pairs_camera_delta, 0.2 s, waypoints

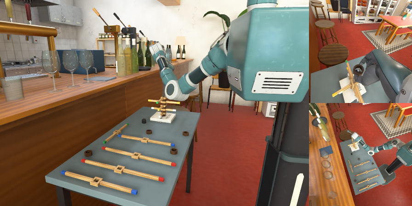R 69 -185 1283, -17 76 63, 91 -13 40, 18, tips 15 24 124, 15 69 125, 6 45 64, -10 42 57, -22 42 52. Base. Camera 1215, 1 -96 -28

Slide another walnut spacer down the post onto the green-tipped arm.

position x=-1 y=+31 z=+9 rotation rx=-0.1 ry=+0.5 rz=+0.1 grip=-15 thumb thumb_x=+0 thumb_y=+7 thumb_z=-1 index index_x=+1 index_y=-6 index_z=-1 middle middle_x=+0 middle_y=-1 middle_z=+0 ring ring_x=+0 ring_y=+0 ring_z=+0 little little_x=+1 little_y=+0 little_z=-1 | base forward=+0 left=+0 turn_left=+0.0
